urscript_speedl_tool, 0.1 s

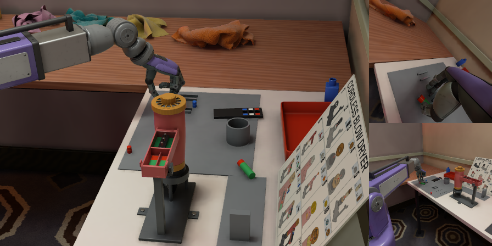R -80 750 1502, 0 100 0, 93 0 36, 31, tips 15 24 122, 24 70 123, 6 71 123, -8 31 78, -18 32 70. Base. Camera 795, -2 49 87, 100 4 0

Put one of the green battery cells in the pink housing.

speedl(in_tool([0.000, 0.000, 0.064, 0.00, 0.00, 0.00]), a=5)
rq_move(168)
set_thumb([0.000, 0.000, 0.000])
set_index([0.000, 0.000, 0.000])
set_middle([0.000, 0.000, 0.000])
set_ring([0.000, 0.000, 0.000])
set_little([0.000, 0.000, 0.000])
set_base([0.000, 0.000, 0.00])
